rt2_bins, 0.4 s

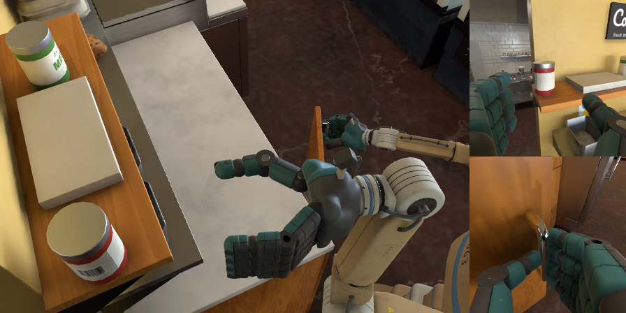R 578 -574 748, 84 -23 -49, -26 -97 2, 5, tips 0 -23 179, 43 8 183, 14 8 183, -14 8 183, -43 8 183. L 619 286 1598, 88 47 2, 47 -88 -1, 120, tips 0 74 180, 43 -72 184, 14 -72 184, -14 -72 184, -43 -72 184. Camera 496 554 2164, 23 -52 -82, -94 -35 -4

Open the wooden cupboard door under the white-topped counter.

0 60 119 127 128 130 98 255 128 127 128 128 128 128 128 128 128 128 128 128 128 127 127 128 128 128 128 128 128 60 128 128 128 128 128 128 128 128 128 128 128 128 128 128 128
